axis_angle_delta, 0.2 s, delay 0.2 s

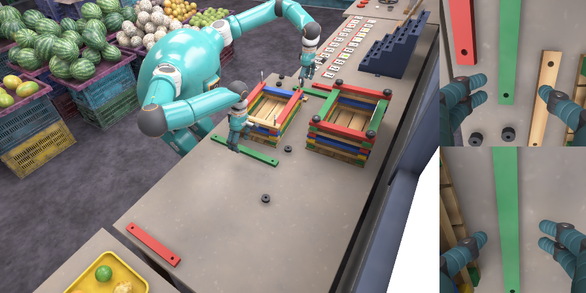R 400 -247 848, 0 0 -100, -15 -99 0, 61, tips 0 -39 145, 12 39 146, -12 39 146. L 526 236 871, 1 1 -100, -15 -99 -1, 61, tips 0 40 145, 12 -38 146, -12 -38 146. Base. Camera 745 -940 1585, -39 61 -69, 89 45 -10

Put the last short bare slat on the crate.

right position: 0.0 0.0 0.0; gripper: 6.2; thumb: 0.0 0.0 0.0; index: 0.0 0.0 0.0; middle: 0.0 0.0 0.0
left position: -8.1 -3.7 -0.4; rotation: -0.37 0.92 0.11 0.5; gripper: 6.2; thumb: 0.0 0.0 0.0; index: 0.0 0.0 0.0; middle: 0.0 0.0 0.0
